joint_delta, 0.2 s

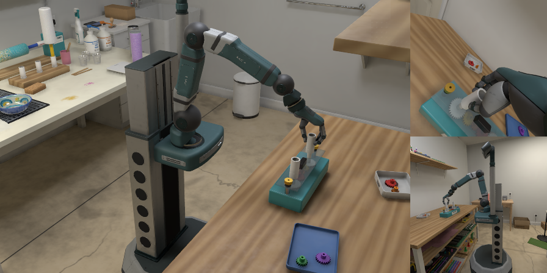R joints -7 1 118 23 2, 546 72 163, 2 2 -100, 100 9 2, 20, tips 15 29 124, 24 64 125, 5 65 125. Torso joints 486. Base. Camera 862 -1313 925, -42 77 -48, 88 48 0

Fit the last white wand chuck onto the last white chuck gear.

R500506510483502486t505540481i496478491m500480491 B500500500
